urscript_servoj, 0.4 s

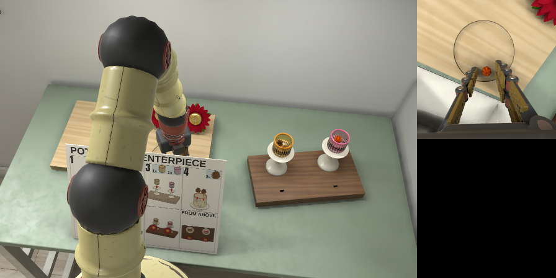R joints 5 25 27 107 8 18 141, 539 -28 46, 7 4 -100, 45 -89 0, 38. Torso joints 255. Base. Camera -149 -169 1135, 59 3 -81, 8 -100 2
servoj([0.0799, 0.4341, 0.4680, 1.8631, 0.1454, 0.3094, 2.4567])
rq_move(181)
set_torso([0.255])
set_base([0.000, 0.000, 0.0000])

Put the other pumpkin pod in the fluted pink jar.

servoj([0.0802, 0.4347, 0.4681, 1.8628, 0.1441, 0.3088, 2.4576])
rq_move(231)
